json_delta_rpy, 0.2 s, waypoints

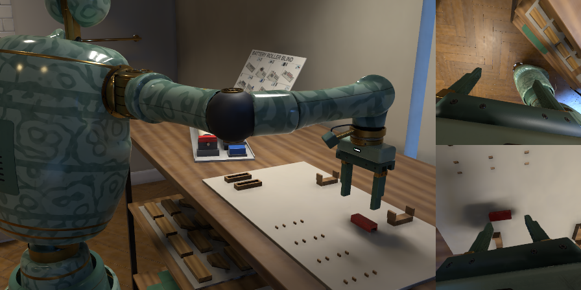R 275 -703 67, 0 1 -100, 38 92 1, 68. L 361 381 129, 0 0 -100, 0 -100 0, 110. Base. Camera -577 -955 442, 77 56 -30, 58 -81 -1

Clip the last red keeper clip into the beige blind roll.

{"right": {"position": {"x": -10.8, "y": -15.8, "z": -7.7}, "rotation": {"roll": -0.5, "pitch": 0.2, "yaw": -5.6}}, "left": {"position": {"x": 0.2, "y": 0.4, "z": -0.3}, "rotation": {"roll": 0.0, "pitch": 0.1, "yaw": 0.1}}, "base": {"forward": 0.4, "left": 0.2, "turn_left": 0.0}}
